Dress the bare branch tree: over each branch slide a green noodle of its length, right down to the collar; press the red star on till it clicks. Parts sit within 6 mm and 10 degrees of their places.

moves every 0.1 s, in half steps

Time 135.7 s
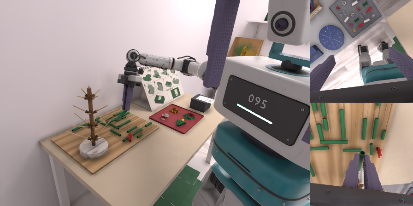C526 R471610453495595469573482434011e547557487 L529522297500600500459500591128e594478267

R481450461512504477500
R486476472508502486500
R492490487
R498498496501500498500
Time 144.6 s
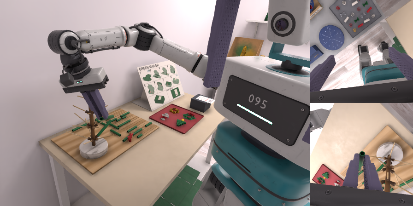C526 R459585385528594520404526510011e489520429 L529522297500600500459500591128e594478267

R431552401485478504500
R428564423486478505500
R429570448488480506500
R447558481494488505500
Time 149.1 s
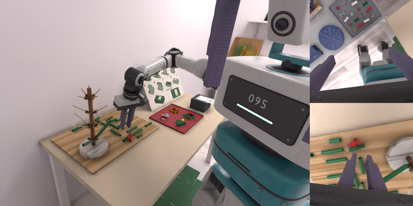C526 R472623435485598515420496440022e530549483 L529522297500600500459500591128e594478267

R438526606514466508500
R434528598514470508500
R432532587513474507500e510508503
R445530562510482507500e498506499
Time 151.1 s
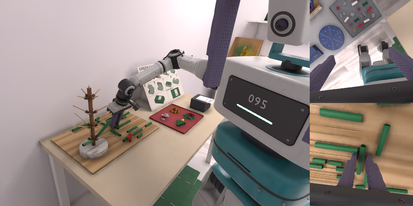C526 R455641461473594521439500420022e532550484 L529523297500600500459500591128e594478267

R500500500500500500500
hold
hold
hold
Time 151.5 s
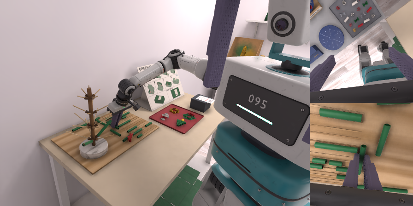C526 R455641461473594521439500420011e532550484 L529523297500600500459500591128e594478267

hold
hold
R500490500
R504476495497500500500
R513458472483500503500
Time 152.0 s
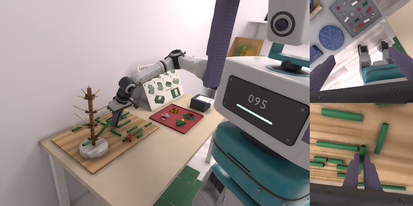C526 R455637460472594518440498420011e534550484 L529523297500600500459500591128e594478267

R526444444467500508500
R544442416450500511500
R555444394436500513500
R557444384432502512500
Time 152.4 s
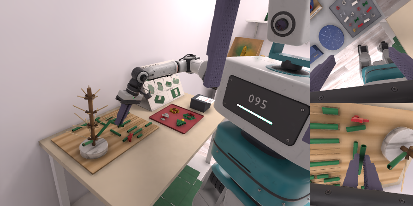C526 R465625440463591482441462429011e553555488 L529522297500600500459500591128e593478267

R559442382430504511500e601546494
R557440381428504507500e597556486
R555440380425504508500e589558476
R549442382424502506500e578546475
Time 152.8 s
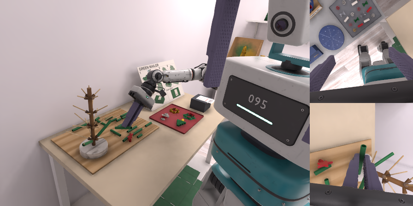C526 R477612414456567440443428461011e574566485 L529523297500600500459500591128e593478267

R538446389424500506500e554526480
R516466423442500505500e524518488
R497488460463500503500e502520494
R493498485
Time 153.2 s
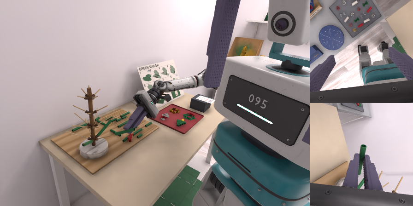C526 R480606401454540421446417490011e580571482 L529523297500600500459500591128e594478267

R498502496496500499500
hold
R500500500
R497502500
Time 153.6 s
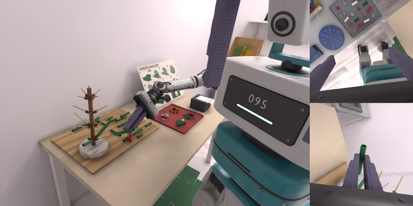C526 R479606400454538420446416491011e580571482 L529522297500600500459500591128e594478267

R492506504
R486510505e486496505
R484510505500502500500e483490507
R484510505e483490507
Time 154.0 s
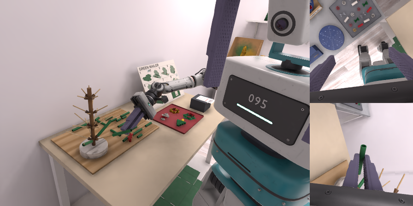C526 R477607401454538420446417491011e577571483 L529522297500600500459500591128e594478267

R479514509e479498505
R470518510
R461524513
R451530516
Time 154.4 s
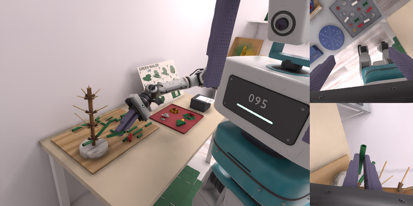C526 R469612404454538420446416492011e571572484 L529523297500600500459500591128e594478267

R448532517
R451530516
R463522513
R476514510502500501511
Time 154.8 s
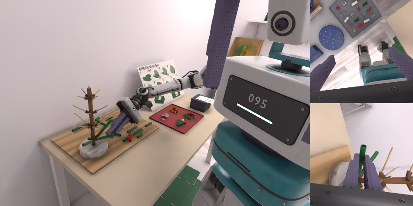C526 R460618407454538420446416491011e561575483 L529523297500600500459500591128e594478267

R488508506
hold
R500500500
hold
hold
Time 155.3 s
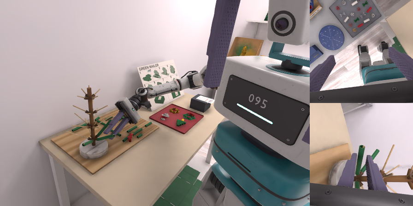C526 R459619407454538420446416491022e560575483 L529522297500600500459500591128e594478267

R504496508
R510494520502500501500e518504499
R520494547513494509500e534498500
R526496576529486521500e540490502
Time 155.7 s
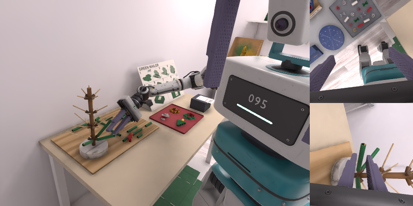C526 R461617413454540421449415487022e564575483 L529523297500600500459500591128e594478267

R527508592546474536500e532486504
R521520597559462548500e520490502
R515526595564454551500e509494501
R513526591564448551500e503494502
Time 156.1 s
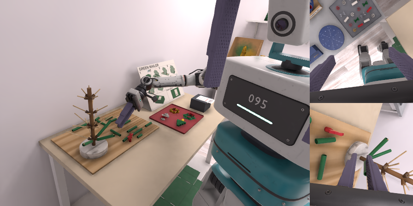C526 R466621433457557430486419443022e570573483 L529523297500600500459500591128e594478267

R513526591562444550500e498492503
R510524591560440546500e495492504
R509522596561438542500e489490505
R510524599559438538500e486488505
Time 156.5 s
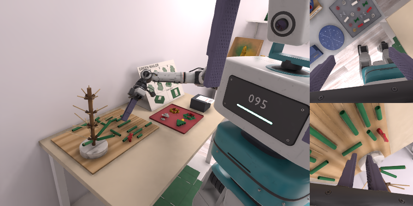C526 R469625451462571441535451420022e569572484 L529523297500600500459500591128e594478267

R510526599556438531500e483484507
R511526594551442525500e483484507
R507526572538456515500e486488505
R505522544524474508500
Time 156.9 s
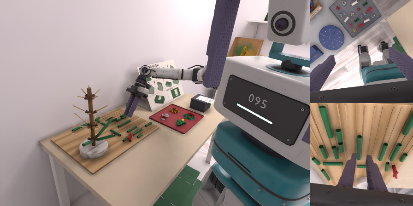C526 R471631471468584456575494434022e566569485 L529523297500600500459500591128e594478267

R503514520510488503500
hold
hold
hold
hold
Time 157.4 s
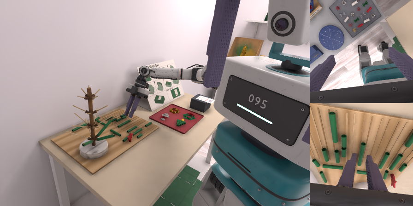C526 R472633475470587460580500440022e565568485 L529522297500600500459500591128e594478267

R500512500
R500526500
R498530499
R498528499
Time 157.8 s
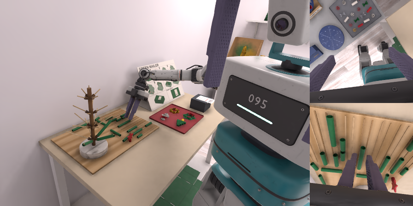C526 R472637475470587460580500440022e564569485 L529523297500600500459500591128e594478267

R500522500
R502514501
hold
hold
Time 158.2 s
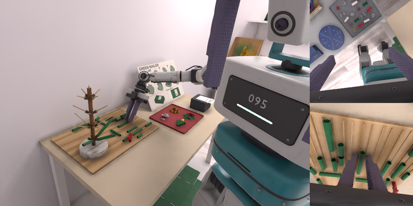C526 R472641475470587460580500440022e564569485 L529523297500600500459500591128e594478267

R500500500500500500478
hold
hold
hold
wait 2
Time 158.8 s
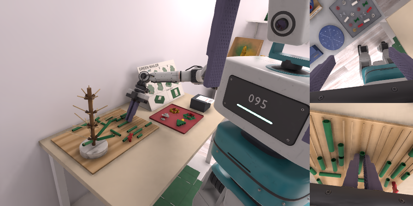C526 R472641475470587460580500440011e564569485 L529523297500600500459500591128e594478267

R500490500e504504498
R497480498502500501500
R483460490505492504500
R464444481509480509500
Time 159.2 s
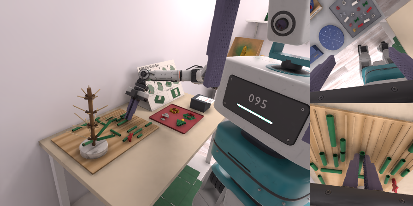C526 R470636474470587461581502442011e564569485 L529522298500600500459500591128e594478267

R439442468515462516500e449480505
R421448460522448524500e429480503
R412450458527440527500e421470500
R411450460528436530500e419464496
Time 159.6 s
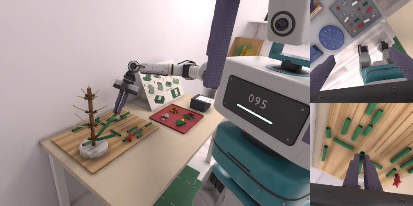C526 R454624467470588463595523476011e550563486 L529523297500600500459500591128e594478267

R411450463528434530500
R414448465529432528500
R413446464529432528500
R413446464527436527500
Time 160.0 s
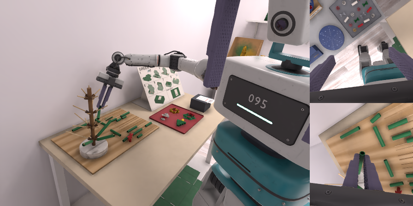C526 R435612459469589467585542532011e531551483 L529522297500600500459500591128e594478267

R416452459525442523500
R423458456522450521500
R447474464517464515500
R472488474510480510500e473492483
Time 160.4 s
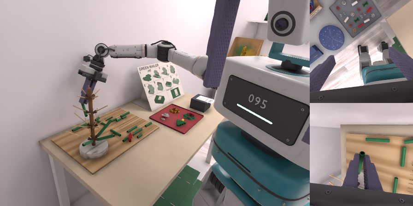C526 R419604450468590470560544567011e515539474 L529523297500600500459500591128e594478267

R488496486504492505500
R498500496
hold
R502500501500500500500
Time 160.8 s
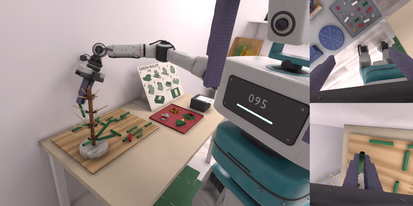C526 R417603448467590470557544570011e514540474 L529522297500600500459500591128e594478267

R500500500
hold
R502502497
R509508491501500498500
R509510487
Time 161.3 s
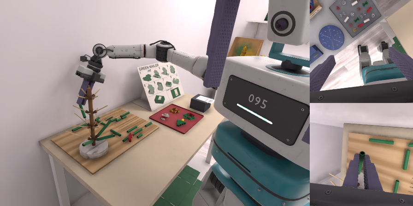C526 R418604447468590471557543570011e515540474 L529523297500600500459500591128e594478267

R509510487
R511512485
R515514479
R521520471
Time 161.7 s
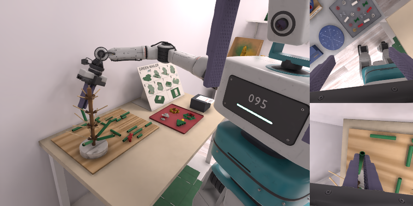C526 R421607444468590471557543570011e516541475 L529523297500600500459500591128e594478267

R528528461
R532532456498498499500
R532530456
R527524463
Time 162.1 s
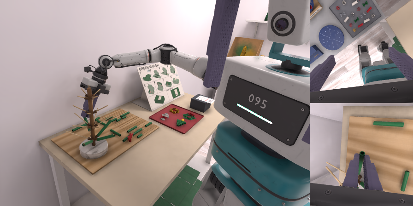C526 R428614434468590470557543570011e519543477 L529522297500600500459500591128e594478267

R522518474500500500500
R513512485500500500511
hold
hold
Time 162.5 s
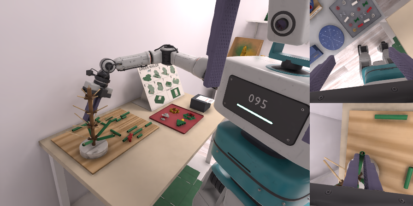C526 R430616431468590471557543570011e520544478 L529522297500600500459500591128e594478267

R500500500
hold
hold
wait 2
R502492501500500500496
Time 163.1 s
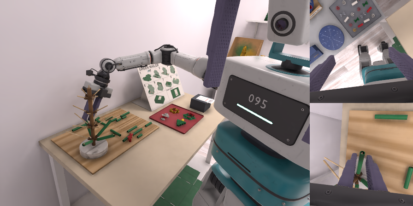C526 R430616431468590470557543570022e520544478 L529523297500600500459500591128e594478267

R503484507500504500500
R497474518497520490500
R489470529494540481500
R479484536492562474500
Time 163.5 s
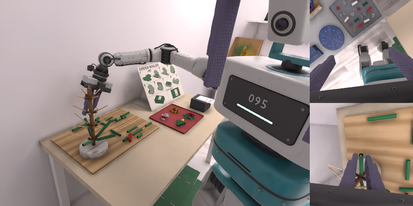C526 R429610436471592474574539554018e520543478 L529522297500600500459500591128e594478267

R472504542491578471500
R470526545492584470500
R470544545497586470500
R469558546503586475500
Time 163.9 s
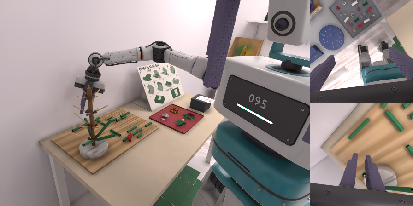C526 R422617445480597486598520495018e510540471 L529522297500600500459500591128e594478267

R464562550510584480500
R461566551515578486500
R462566546518568489500
R473554530515544493500
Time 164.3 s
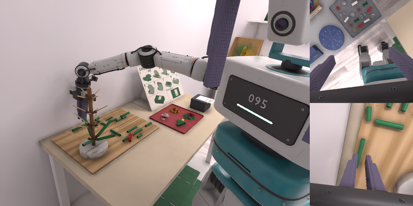C526 R415630455487599503585512449018e496543455 L529522297500600500459500591128e594478267

R485538514508520499500
R494518508504508501500
hold
hold
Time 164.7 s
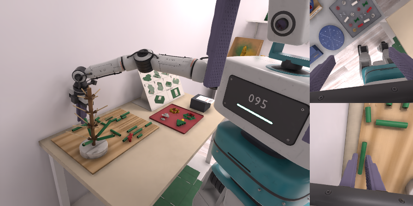C526 R413635457489599508580513442018e493547450 L529522297500600500459500591128e594478267

hold
R499512502
R500524500
R500530500
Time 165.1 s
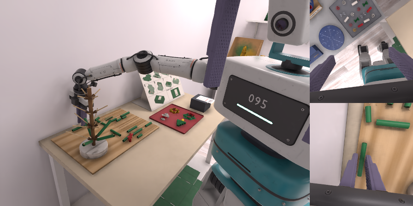C526 R413638457489599508580514442018e492548449 L529523297500600500459500591128e594478267

R500530500
R500522500
R498512499
hold
